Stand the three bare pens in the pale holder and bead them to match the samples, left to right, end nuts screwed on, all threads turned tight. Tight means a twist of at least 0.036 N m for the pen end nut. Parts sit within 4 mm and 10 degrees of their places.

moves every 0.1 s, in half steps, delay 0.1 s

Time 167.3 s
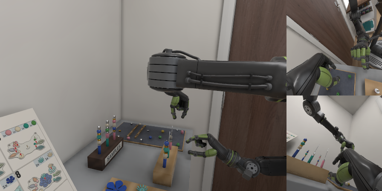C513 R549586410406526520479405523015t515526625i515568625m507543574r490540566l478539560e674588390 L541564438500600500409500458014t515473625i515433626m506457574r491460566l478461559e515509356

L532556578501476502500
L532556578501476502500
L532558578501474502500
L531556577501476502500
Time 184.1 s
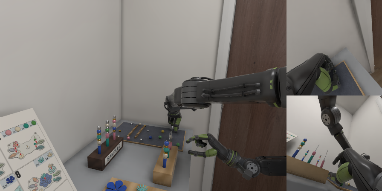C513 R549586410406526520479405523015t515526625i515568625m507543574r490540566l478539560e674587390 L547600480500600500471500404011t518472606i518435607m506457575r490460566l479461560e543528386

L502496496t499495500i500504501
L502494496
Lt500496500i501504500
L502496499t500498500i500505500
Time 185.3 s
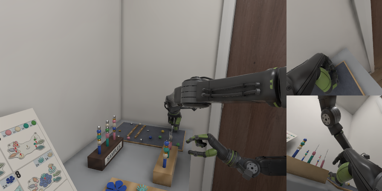C513 R549586410406526520479405523015t515526625i515568625m507543574r490540566l478539560e674587390 L548599479500600500471500404001t518466606i519443607m506457572r490460564l479461557e543527386

L500476497m500500497r500500497
L500468493500502500500t500496498i500505498m500500497r500500497l500500498e485476496
L493462473500510500500m500500497r500500497l500500498e465466479
L488458452500520500500e448468459
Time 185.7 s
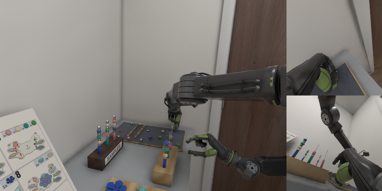C513 R549586410406526520479405523015t515526625i515568625m507543574r490540566l478539560e674588390 L547594479500600500469500405001t518466606i519444609m506457569r490460561l479460555e540524385

L482452434500530500500m500500497r500499498l500499498e440476447
L482448424500534500500
L480444421499534498500
L481444422499536498500m500499499r499499499
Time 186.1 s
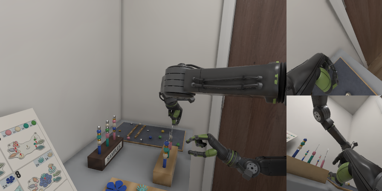C513 R549586410406526520479405523015t515526625i515568625m507543574r490540566l478539560e675588390 L543584464499600501449500414001t518466606i518444609m506457566r491459558l479459553e527517374

L481446422499536498500
L481448420499536498500
L481450420499536498500e470480445
L481452420499536498500
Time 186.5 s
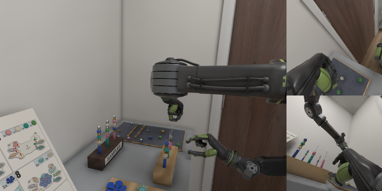C513 R549586410406526520479405523015t515526625i515568625m507543574r490540566l478539560e674588390 L539573447500600501429500430001t518466606i518444609m506456565r490458558l479459552e518514360

L479454419498536501500
L479454419498534501500
L480454418499534498500
L479458416499536498500
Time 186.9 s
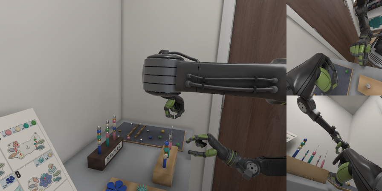C513 R549586410406526520479405523015t515526625i515568625m507543574r490540566l478539560e675588390 L534563429500600501413500451001t518466606i518444609m506456565r490458558l479459552e512510348

L478464415497536500500e489486451
L478472412497536500500e491486450
L477484410499536498500
L478498412499534498500
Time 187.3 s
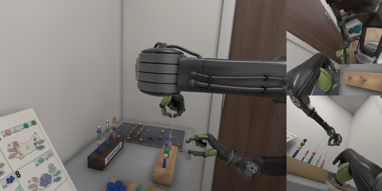C513 R549586410406526520479405523015t515526625i515568625m507543574r490540566l478539560e674587391 L528557411500600501403500476001t518466606i518444609m506456565r490458558l479459552e509507336

L483504428497528500500
L488502449498520501500
L496500474498512501500
hold
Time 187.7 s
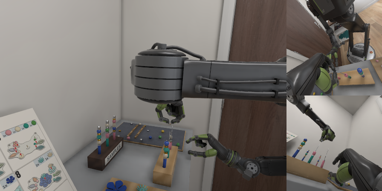C513 R549586410406526520479405523015t515526625i515568625m507543574r490540566l478539560e674587391 L525558397500600501400500493001t518466606i518444609m506456565r490458558l479459552e508508327

hold
L502498499
hold
hold
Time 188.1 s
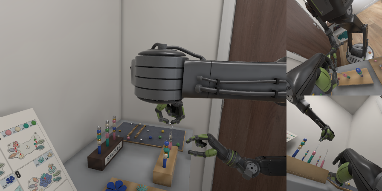C513 R549586410406526520479405523015t515526625i515568625m507543574r490540566l478539560e675587391 L524558396500600500400500495001t518466606i518444609m506456565r490458558l479459552e508508327

hold
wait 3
L504498502
hold
hold
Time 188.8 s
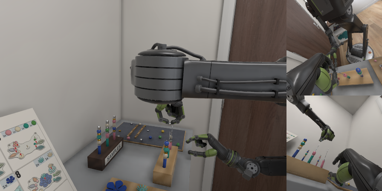C513 R549586410406526520479405523015t515526625i515568625m507543574r490540566l478539560e674587391 L524558397500600500400500495001t518466606i518444609m506456565r490458558l479459552e508508327

hold
L506514498
L510530497
L508528497
L504516499
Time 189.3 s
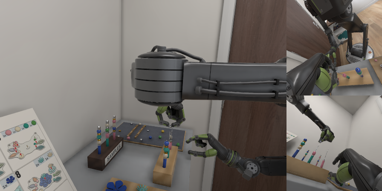C513 R549586410406526520479405523015t515526625i515568625m507543574r490540566l478539560e674587391 L525560397500600500400500494001t518466606i518444609m506456565r490458558l479459552e508510327

L503510500
L504508499
L503504498
hold
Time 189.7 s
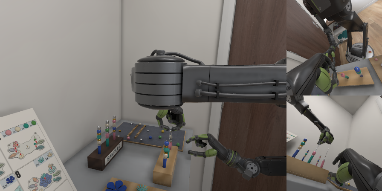C513 R549586410406526520479405523015t515526625i515568625m507543574r490540566l478539560e674587391 L525565397500600500400500495001t518466606i518444609m506456565r490458558l479459552e508511327

hold
hold
L503504500
L503510500e500498503
L503508500
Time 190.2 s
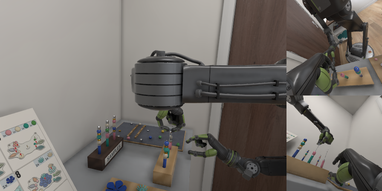C513 R549586410406526520479405523015t515526625i515568625m507543574r490540566l478539560e674587391 L525566396500600500400500495001t518466606i518444609m506456565r490458558l479459552e508511327

L503502500
hold
hold
hold
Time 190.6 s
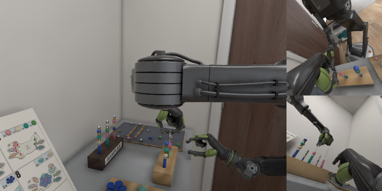C513 R549586410406526520479405523015t515526625i515568625m507543574r490540566l478539560e675588390 L525567397500600500400500495001t518466606i518444609m506456565r490458558l479459552e508511327

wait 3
Lt500498499i501503498
Lt501500500i500501500
Lt500502500i500498500
Lt500505500i499495500
Lt500507500i499490499m500500502r500500502l500500502
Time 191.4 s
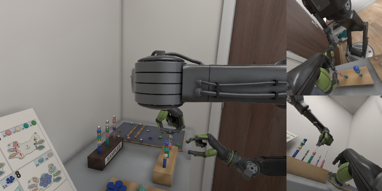C513 R549586410406526520479405523015t515526625i515568625m507543574r490540566l478539560e675588390 L525567397500600500400500495003t518467606i518443609m506456565r490458558l479459552e508511327

Lt500504500i499492499m500501505r500502503l500501504
Lt500501500m500501507r500501506
Li500499500m500500506l500500503
L503496498m500500504r500500504l500500502
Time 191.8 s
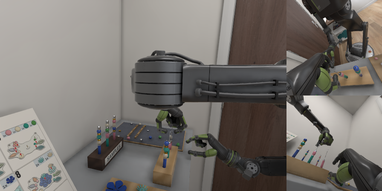C513 R549586410406526520479405523015t515526625i515568625m507543574r490540566l478539560e675588391 L525567397500600500400500495012t518472606i517434608m506457569r490460561l478460556e508511327

hold
L503492500m500500502r500500502l501500501
L503486500l501500501
L503468500
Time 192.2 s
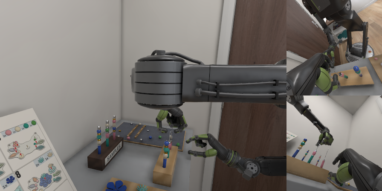C513 R549586410406526520479405523015t515526625i515568625m507543574r490540566l478539560e675588391 L525566397500600500400500495011t518472606i518434608m506457574r490460565l478460558e508511327

L502444499l500501501
L502440499
L504458499
L504480499
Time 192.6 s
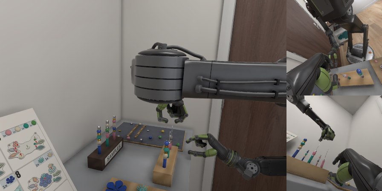C513 R549586410406526520479405523015t515526625i515568625m507543574r490540566l478539560e675588390 L525557396500600500400500495011t518472606i518434608m506457574r490460566l478461559e508508326

L502492499
hold
hold
hold
Lt500500501i500499502
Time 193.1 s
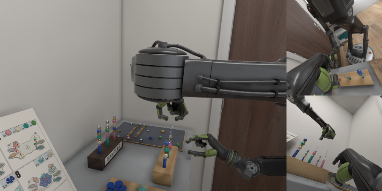C513 R549586410406526520479405523015t515526625i515568625m507543574r490540566l478539560e675588391 L525555396500600500400500495011t518472606i518434608m506457574r490460566l478461559e508507326

Lt500506509i498491511
Lt500518517i497476517
Lt499532516i498468513
Lt498532508i500474505
Lt498523500
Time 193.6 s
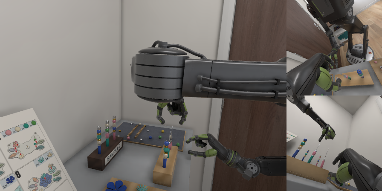C513 R549586410406526520479405523015t515526625i515568625m507543574r490540566l478539560e675588391 L525555396500600500400500495040t518489623i514411625m506457574r490460566l478461559e508507326

Lt498511498i500493498
hold
Li500497499
L503496500
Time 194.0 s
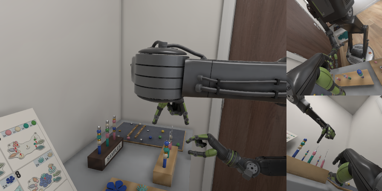C513 R549586410406526520479405523015t515526625i515568625m507543574r490540566l478539560e675588390 L525555396500600500400500495070t515512623i515396624m506457574r490460566l478461559e508507326

hold
hold
L502490530500490500500t500489501i500512502
L499482563500480500500e504488549
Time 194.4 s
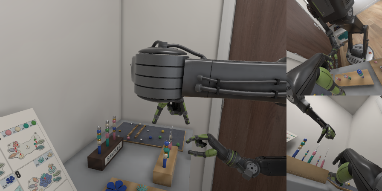C513 R549586410406526520479405523015t515526625i515568625m507543574r490540566l478539560e675588390 L525555396500600500400500495072t515512623i515394624m506457574r490460566l478461559e508507326

L495482582500476500500t500485501i500513501e507486564
L496494590501472502500t500488500i500511500e509494567
L496522587501470502500t500487500i500511500e511510563
L496546580501470502500t500487500i500511500e512518558
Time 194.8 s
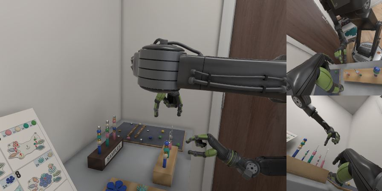C513 R549586410406526520479405523015t515526625i515568625m507543574r490540566l478539560e675588391 L524552413500600500403500477048t515497624i515410626m506457574r490460566l478461559e510505339

L495562575501470502500t500488500i500511500
L497564574503472500500t500490500i500512500
L497570571501472502500t500491500i500512500
L497570571501470502500t500492500i500506500
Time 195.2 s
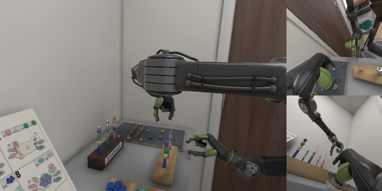C513 R549586410406526520479405523015t515526625i515568625m507543574r490540566l478539560e674588390 L522564430501600499410501456027t515482624i515424626m506457574r490460566l478461559e513511351

L498570568501470502500t500498500i500505500
L498568566501472502500t500497500
L499556553501476502500i500504499
L500542537501482502500t501493499i501508498m500500497r500500498l501500498e527520534
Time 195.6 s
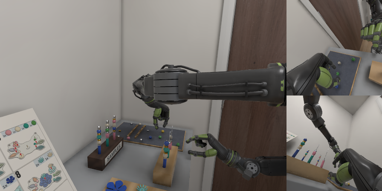C513 R549586410406526520479405523015t515526625i515568625m507543574r490540566l478539560e675588390 L521580446501600499422500438017t515476624i515432626m506457574r490460566l478461559e520519364

L500522517t500498499i500502499m499500500r501500500l501500500
L501504504t500499500i499498501m500500501r500500501
Li499496501r500500501
Lt500501501l500500501
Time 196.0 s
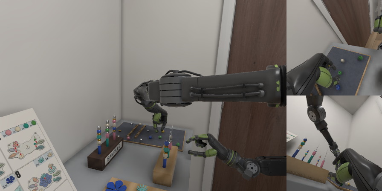C513 R549586410406526520479405523015t515526625i515568625m507543574r490540566l478539560e675588390 L521586451501600499427500432011t515472624i516436625m506457574r490460566l479461559e524522369

L503498498501500502500
hold
hold
hold
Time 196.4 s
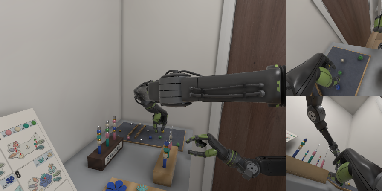C513 R549586410406526520479405523015t515526625i515568625m507543574r490540566l478539560e674588390 L521586451500600500427500432013t515473625i515433625m507457575r490460566l479461559e524522368

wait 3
L508516504
L514534509
L512536506
L507526503
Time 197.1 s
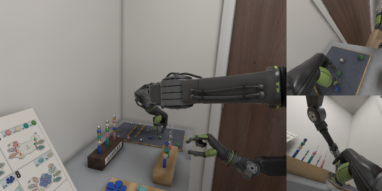C513 R549586410406526520479405523015t515526625i515568625m507543574r490540566l478539560e674588390 L522590452500600500427500432013t515473625i515433625m507457575r490460566l479461559e525524370

L503520498
L503512498
hold
hold
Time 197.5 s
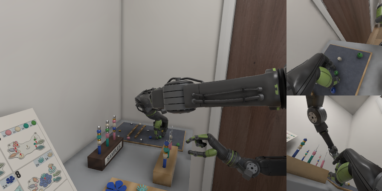C513 R549586410406526520479405523015t515526625i515568625m507543574r490540566l478539560e674588390 L522595452500600500427500432013t515473625i515433625m507457575r490460566l479461559e527527371

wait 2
L504496499t500493499i500504500
L504494499
L502494499i500505500
Lt500496500i501505500
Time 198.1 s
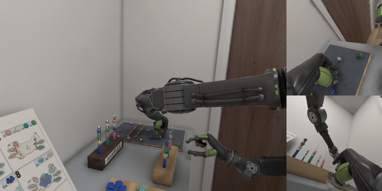C513 R549586410406526520479405523015t515526625i515568625m507543574r490540566l478539560e674588390 L522595452500600500427500432007t515469624i515436625m507457575r490460566l479461559e527527371

Li501505500
Lt500500501i500501500
Lt500498499i500504499m500500499r500500499l500500499
Lt500495498i500505498m500500497r500500497l500500498
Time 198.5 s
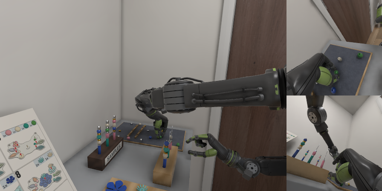C513 R549586410406526520479405523015t515526625i515568625m507543574r490540566l478539560e674588390 L522595452500600500427500432004t515467625i516439626m507457575r490460566l479461559e527527371

Lt500493498i501507498l501500497
Lm500500497r500500497
L504492499m500500497r500500497l501499497
L504484499m500500497r500500497
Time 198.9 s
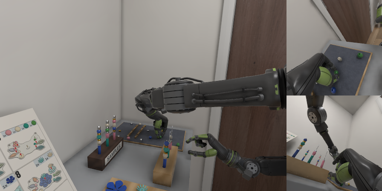C513 R549586410406526520479405523015t515526625i515568625m507543574r490540566l478539560e674588390 L522595452500600500427500432003t515466624i516441625m507456572r490460563l479461557e527527371

L502474499m500500497
L504466495t501494498m500500497r500499498l500499499
L502454476500508500500e475472476
L504442455500518500500e466464463
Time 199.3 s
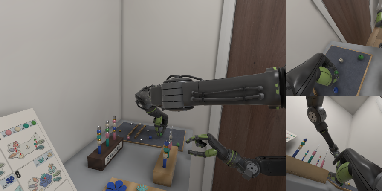C513 R549586410406526520479405523015t515526625i515568625m507543574r490540566l478539560e674588390 L522590452500600500427500432003t515466624i516441625m507456568r490460560l479460554e525525370

L505430439500524500500e462464448
L505424432500528500500e466462446
L504422428499530498500e471462447
L504422428499530498500e476466450
